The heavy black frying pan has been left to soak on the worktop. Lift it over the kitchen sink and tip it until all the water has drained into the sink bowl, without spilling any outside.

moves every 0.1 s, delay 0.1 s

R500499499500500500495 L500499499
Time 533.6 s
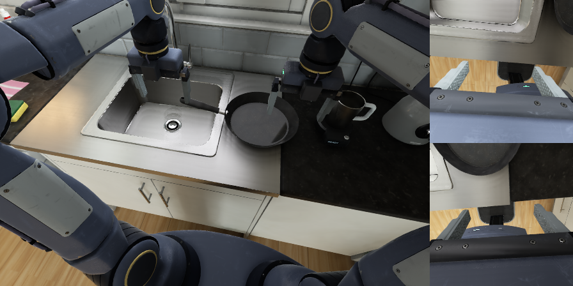C554 R554594338500600500598500479110e583535265 L472594355500600500598500479110e438533284

R502502502501500500500 L501501500500502500500
R505507506502500500483 L502503503501504499494
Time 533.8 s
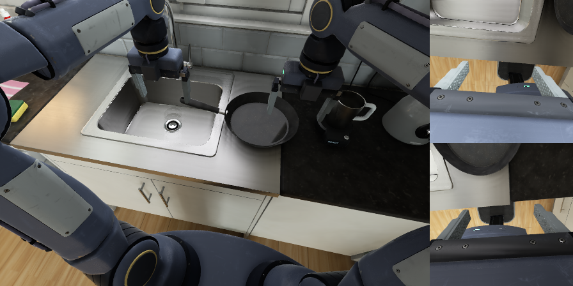C554 R554594338500600501598500479109e583535265 L472594355500600500597500478110e438533284

R511514513504500501500 L504507507502508497500
R516521521507500501484 L506511511502512496496
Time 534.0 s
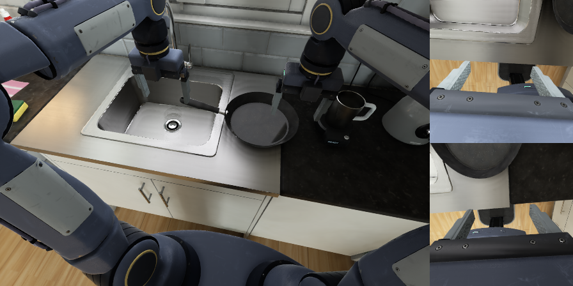C554 R555596340500600502598501479093e583535265 L472595356501600501597499475104e438533285

R520526527509501501500 L508514515503516496500
R521528530510501502486 L509514516504517495495
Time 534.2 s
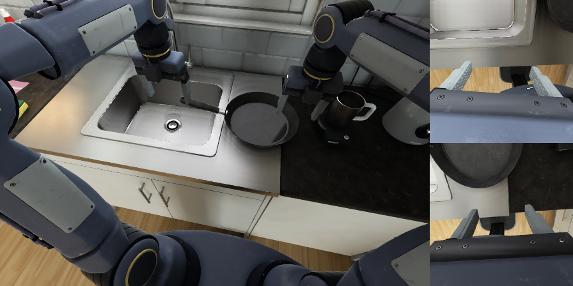C554 R560603347499600509598503479079e584537267 L475598360505600502592496461100e439534287

R522529530510500502500 L509514516503517495500
R522529529510500501486 L508514515503517495496
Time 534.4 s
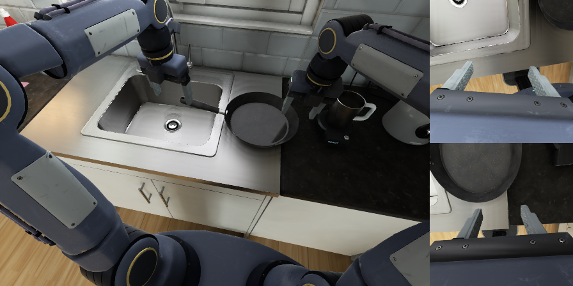C554 R565609354497599516598506479065e586538269 L476602363509599503586494450095e439535290

R522528530510501501500 L508515516504518495500
R522528530510501501487 L509515516504518495495
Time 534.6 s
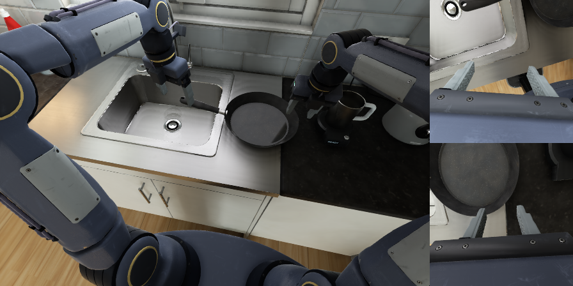C554 R569614359497598522597508479051e587539270 L478604366513599504580492441091e439535292

R521527529510500501500 L509514515503517495500
R520526527509500502495 L508514515503517495495
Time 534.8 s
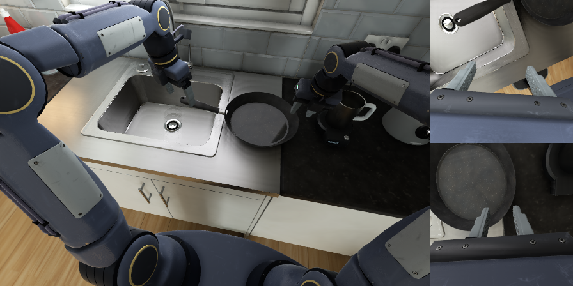C554 R575622367496595530597511479039e589542275 L480609371518598504569490428086e440537297

R517521522508501501500 L509515515504517495500
R512514515506501501500 L509515516504517495496
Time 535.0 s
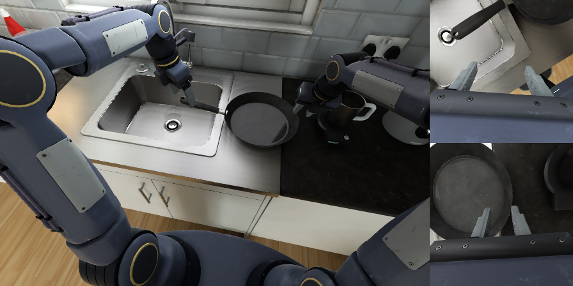C554 R578626371495594534597513479034e591543277 L482611373521598504561490421081e440538298

R506507508 L508514515503517495500
L508514515503517495495
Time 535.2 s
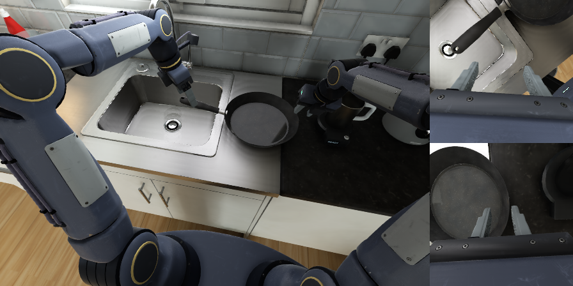C554 R580629374495592538597514479034e592546280 L484615378527596503547490412077e440541305

L508514514503517495500
L508515514504518495496
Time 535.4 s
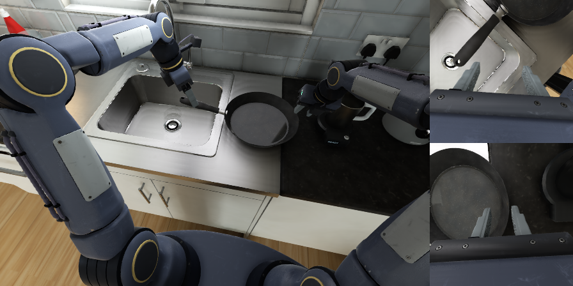C554 R580629374495592538597514479034e592546280 L486618380530596502538490408072e440543307

L508514515504517495500
L508514515503517495495
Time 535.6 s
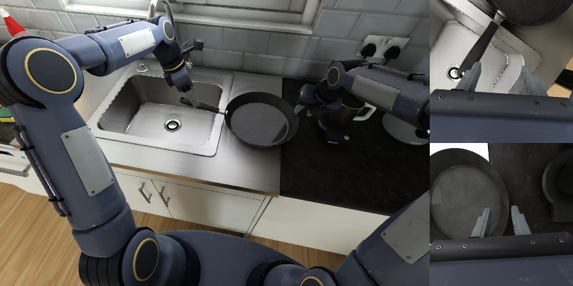C554 R580629374495592538597514479034e592546280 L488621384533594500525491403068e440546311

L508515514503517495500
L508515514504517496496
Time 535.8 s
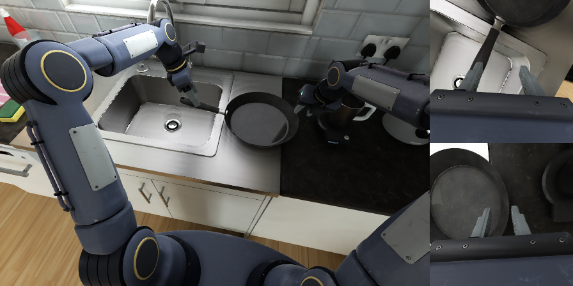C554 R580629374495592538597514479034e592546279 L489625387537593497511492401063e440550316

L508513514504517496500
L507513513503516495500
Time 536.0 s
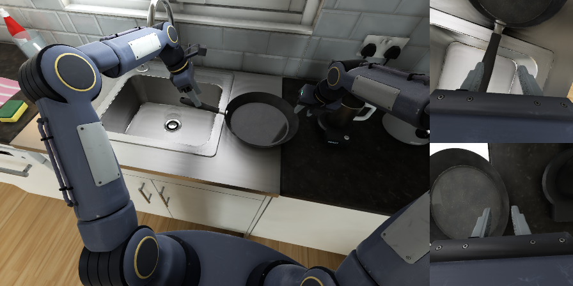C554 R580629374495592538597514479034e592546279 L491628390539592495498495400059e440554321

L506511511502513496500
L504507507502509498500
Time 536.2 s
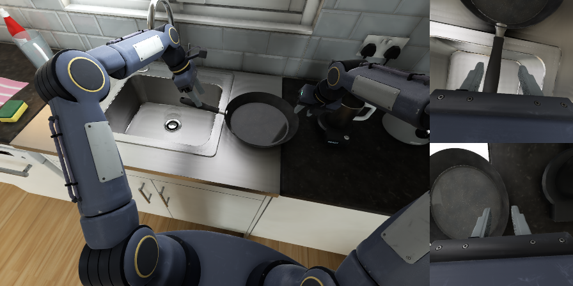C554 R580629374495592538597514479034e592546279 L493631394542590491484497401059e441561327

L502503503502505499500
L501501500501501499497
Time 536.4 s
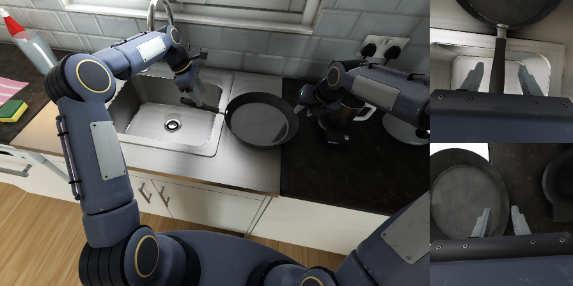C554 R580629374495592538597514479034e592546279 L494632395542590490480499402059e442562329

L500499499500500500497
L500499499500500500497
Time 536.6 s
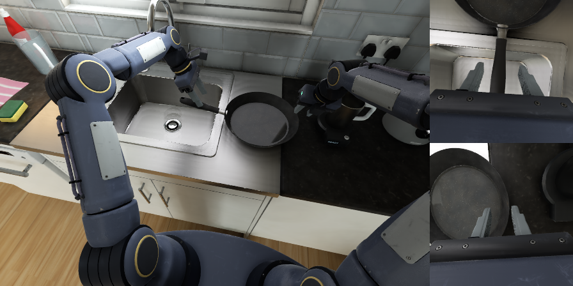C554 R580629374495592538597514479034e592546279 L494632395543590490480499402059e441562329

L500499499
hold
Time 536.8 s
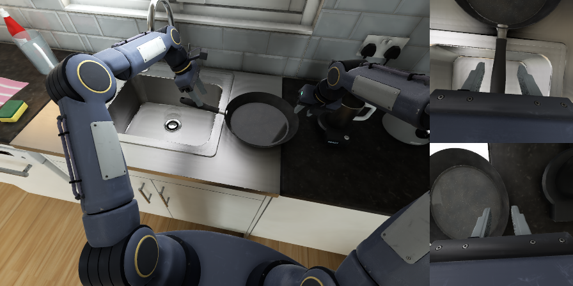C554 R580629374495592538597514479034e592546279 L494632395542590490480499402056e442562329

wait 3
R500499498 L500498498
hold
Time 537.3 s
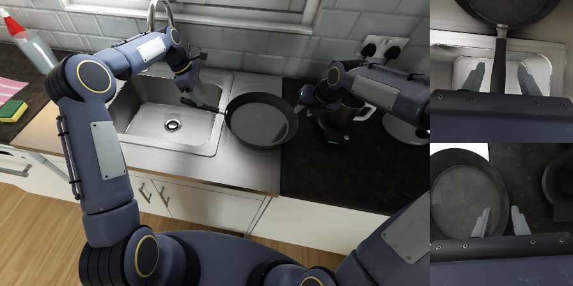C554 R580629374495592538597514479034e592546279 L494632395542590490480499402056e441562329

hold
R500499499
hold
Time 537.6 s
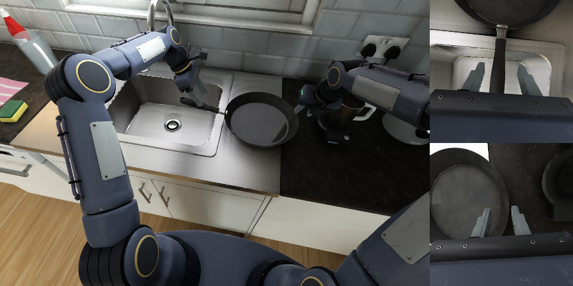C554 R580629374495592538597514479034e592545279 L494632395543590490480499402056e441562329

hold
R500504499 L502503498
R500511499 L505509498
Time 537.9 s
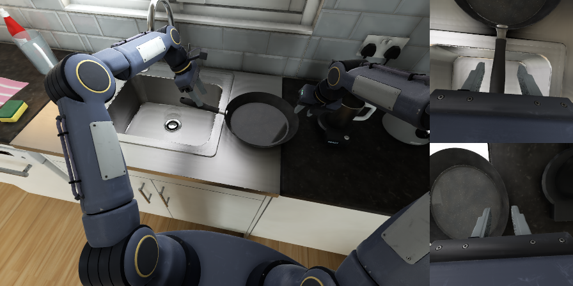C554 R580629374495592538597514479034e592545279 L494632395543590490480499402056e441562329

R501522500 L510519497
R501531502 L515527496
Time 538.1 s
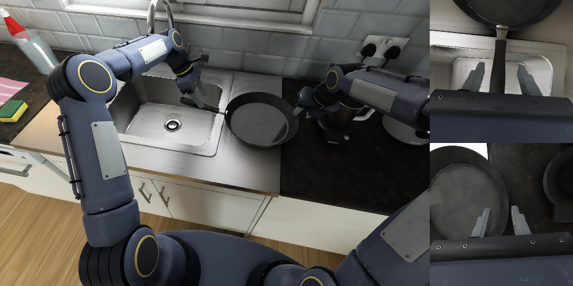C554 R580634374495592538597514480034e593547281 L496636394542590490480499402056e442563330

R500534504 L516530496
R499530507 L513526496
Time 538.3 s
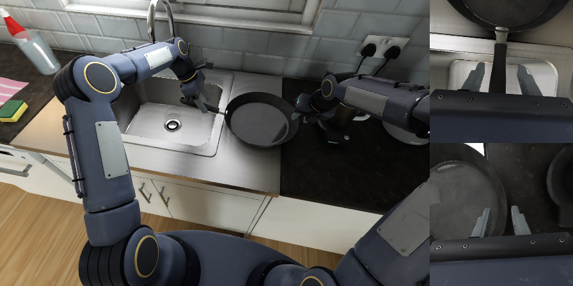C554 R581642375495592538597514479034e593549285 L500643394542590490480499402056e443565331

R498522506 L509520496
R499513504501500499500 L506512497
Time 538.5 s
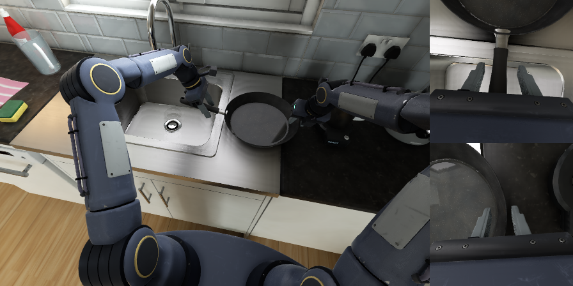C554 R580646377495592538597514479034e593551287 L501647393542590490480499402056e444566332

R500504501 L503505498
R499501500
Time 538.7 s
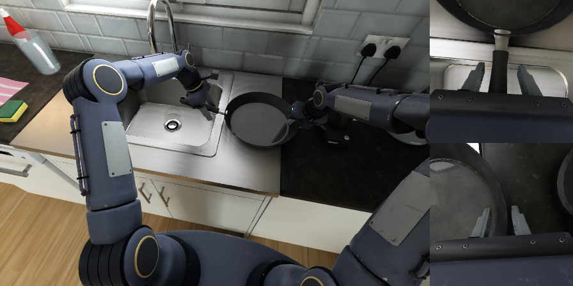C554 R580649378495592538597513479034e592552289 L503650393543590490480499402056e444567333

hold
R500499499500500500466 L499499499500500500460
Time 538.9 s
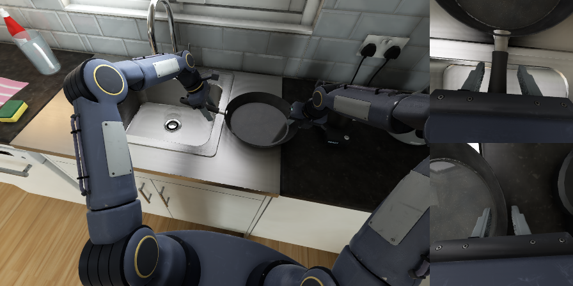C554 R580649378496592539597513479034e592553289 L503650393542590490480499402056e445568333

L500499499500500500460
L500499499500500500460
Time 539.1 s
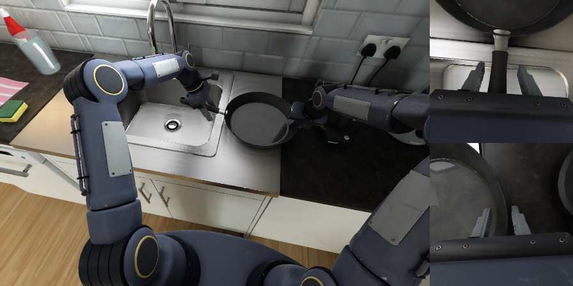C554 R580649378496592538597513479034e592552289 L503650393542590490480499402055e445568333

hold
L500499499500500500460
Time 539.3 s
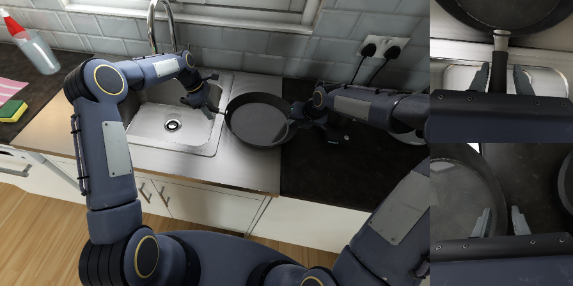C554 R580649378495592538597513479034e592552289 L503650393542590490480499402034e445568333

hold
L500499499
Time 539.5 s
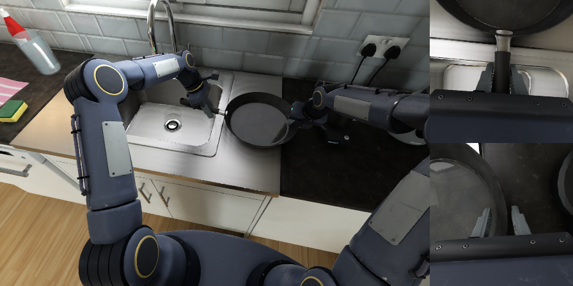C554 R580649378495592538597513479020e592552289 L503650393542590490480499402026e445568333

hold
hold
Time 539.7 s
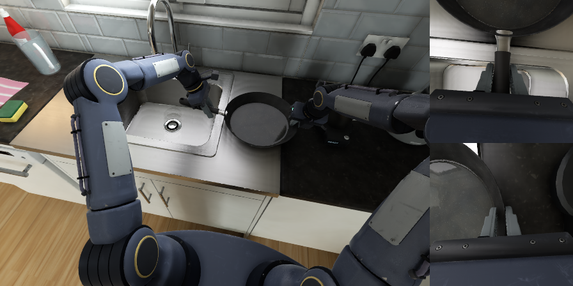C554 R581649378495592538597514479013e592553289 L502650393542590490480499402026e444568333

hold
R498495500 L500494499
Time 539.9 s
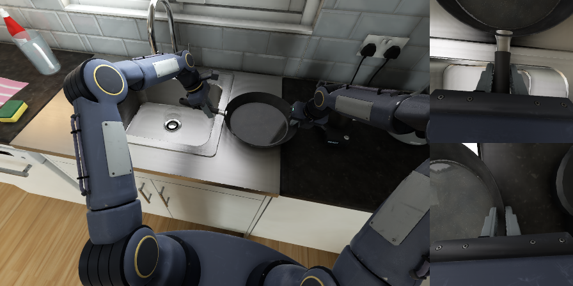C554 R581649378494592539596515478013e593553289 L502650393542590490480499402026e444568333

R497490500 L500489499
R496483500501498498500 L499481498501500500500
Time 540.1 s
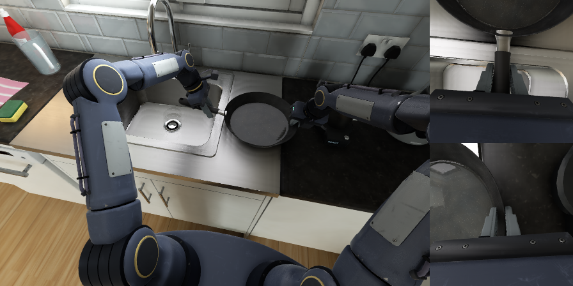C554 R580648378494592538596516478013e593552288 L502649392542590490480498402026e444567332

R494478500501497498500 L497476497501499500500
R491477501501496498500 L493475496501499500500
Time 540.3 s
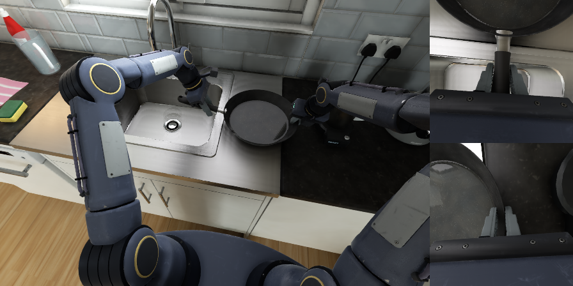C554 R579644378493592539596516479012e593551287 L501644392542590491481499402026e443565331

R487481503501496497500 L489479497501498500500
R482486505501495497500 L484484496501497500500
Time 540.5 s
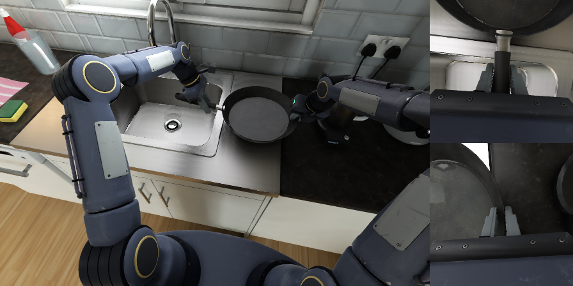C554 R577640379492592539597517481012e592550286 L498641392542590492482499402026e442562329

R478491507500495497500 L479489495501496501500
R473494508500494497500e491505512 L475493495501495501500
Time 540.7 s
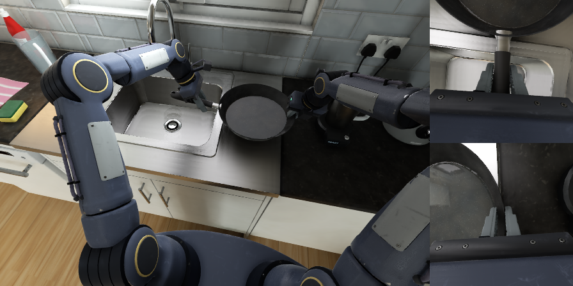C554 R574639380491591539597517483012e592550286 L495639391542590493485500401026e441561327

R470496510501493497500e490506514 L471495494500494500500
R466497511501492497500 L468496494500494500500
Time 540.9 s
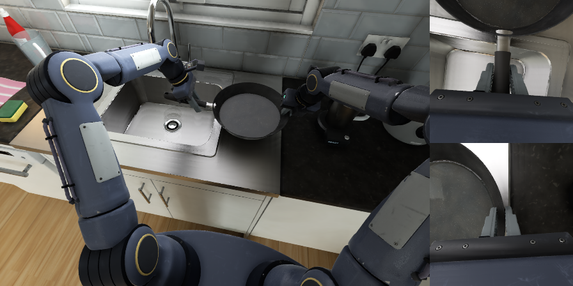C554 R567638383489592539598517488012e590552290 L488639390542590495490500401026e436558323

R462497513501491497500 L464496495500493501500
R458497515501491497500 L460494496500493501500
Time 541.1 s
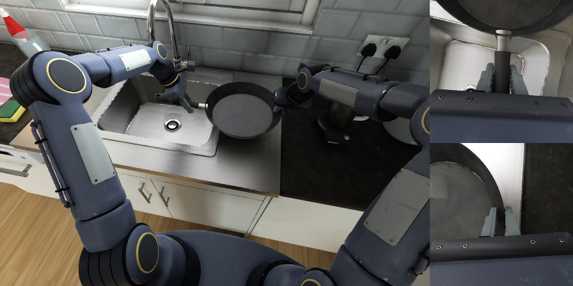C554 R561638385488591538598517492012e588553292 L482639389542591497493500400026e434557322

R456497517501492498500 L458493498500493501500
R454497519501492497500 L457495500500493501500
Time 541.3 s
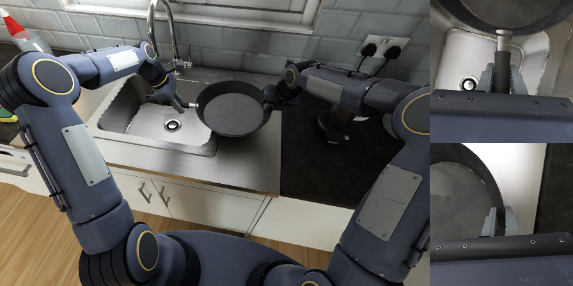C554 R552638389485591538599517497013e585555296 L473638389542591499499500400026e430556319

R453498521501492497500 L456497503500493501500
R453498523501493497500 L456497508500494501500
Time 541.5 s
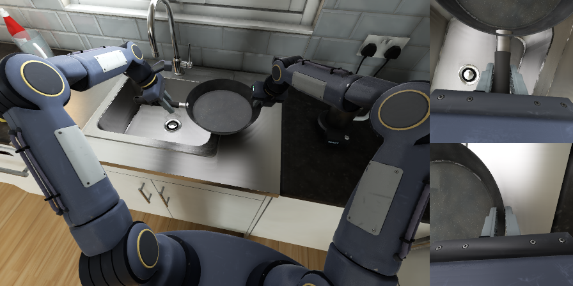C554 R540638395483592536599517504013e577559304 L461638390541591502505500400026e426556316

R455497524502494498500 L459496512501495502500
R460497523502495498500 L463496516
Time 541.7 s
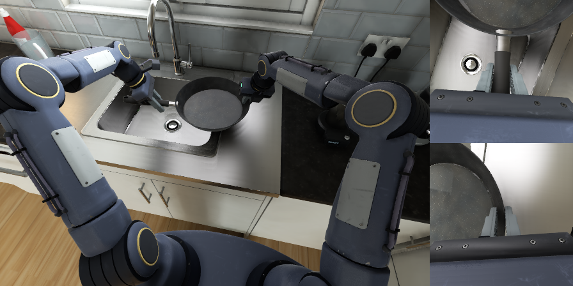C554 R533638399482592536598517506013e574562306 L454639391541591503508500400026e425556316

R466497522503497497500 L469497518502498501500
R472498520504498497500 L474498521503499501500
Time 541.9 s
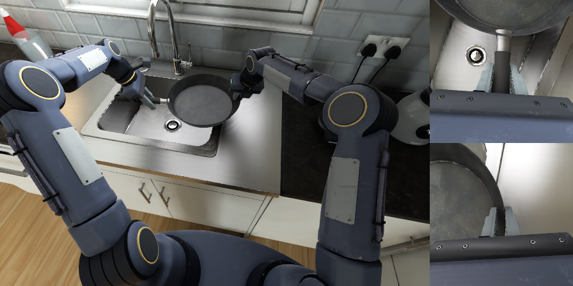C554 R524638406482591537598516509013e565569313 L444639396540592505510501401026e422560318

R478498518504500497500 L479498522503501501500
R483498517504501497500 L484498523503501501500
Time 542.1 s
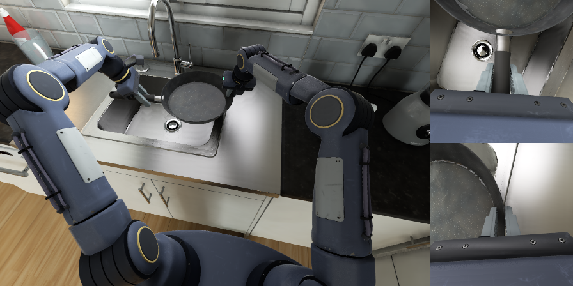C554 R520639409482591538598516509013e562571314 L441639400540592506510502400026e422562319

R486498516505501497500 L488499523504502501500
R490498513505501497500 L491499522505502501500
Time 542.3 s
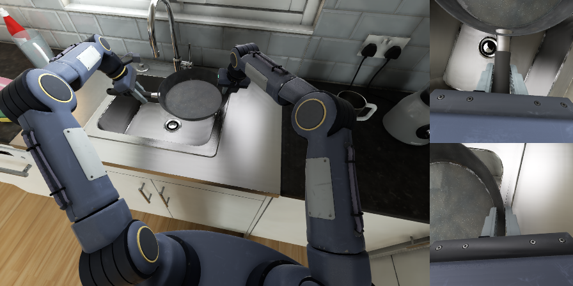C554 R516639413483590540598516507013e557574316 L437640405540592507508505400026e422567323

R493497510505501497500 L494498520504503501500
R495497508504501497500 L497497517504503501500
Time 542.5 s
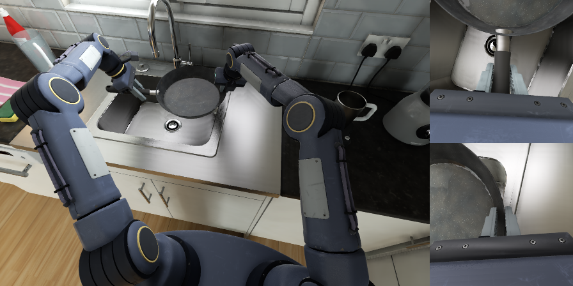C554 R514639416484589544599515506013e554577318 L435641410539591509506507400026e422571326

R497497507504501497500 L499498515
R497498503503501497500 L499497510502501500500
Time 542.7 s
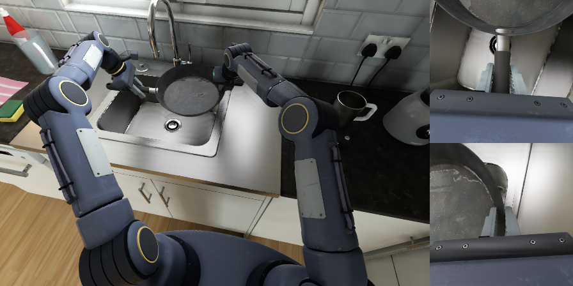C554 R513639419485587547599515505013e552579318 L434641414539591511504510401026e423577330

R498497501 L500496506502501500500
hold
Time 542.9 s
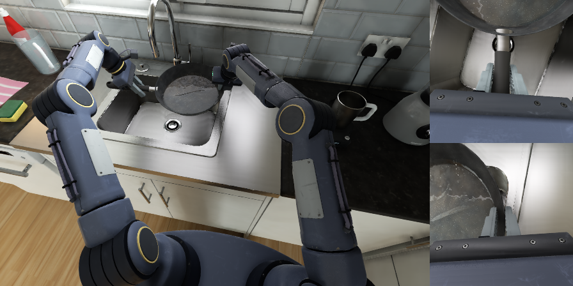C554 R513639420485587548599515504013e551580318 L433642416540591511503511401026e424580332

R500497498 L503495500
hold
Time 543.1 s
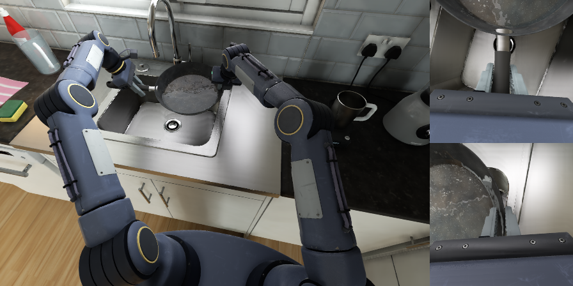C554 R513639420486587548599515504013e550580319 L433642416540591512503511401026e424580332

hold
hold
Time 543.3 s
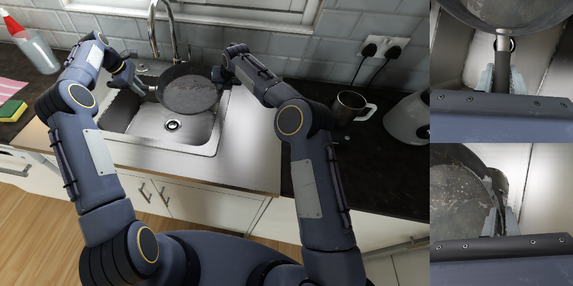C554 R513639420486587548599514504013e550580319 L433642416540591512503511401026e424580332

R500497497
hold
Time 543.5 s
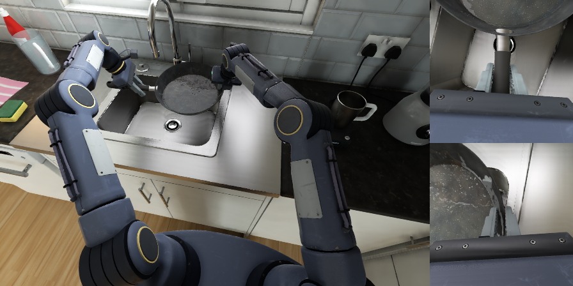C554 R513639420486587548599514504013e550580319 L433642416540591512503511401026e424580332

hold
hold
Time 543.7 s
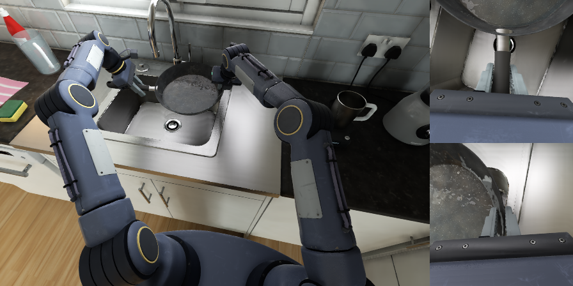C554 R513639420486587548599514504013e550580319 L433642416540591511503511401026e424580332

hold
hold
